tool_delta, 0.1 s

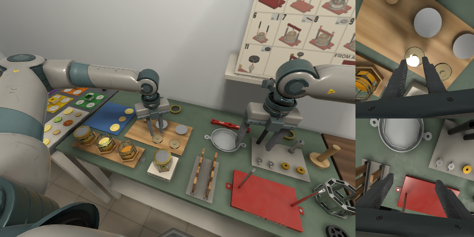R 267 429 297, 0 100 0, 98 0 -20, 93. L -99 518 429, 0 100 0, 95 0 33, 34. Base. Head 20 45. Camera 587, 0 71 70, 100 0 0

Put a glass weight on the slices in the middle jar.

R500500500500500500500 L500501504500500500496 B500500500
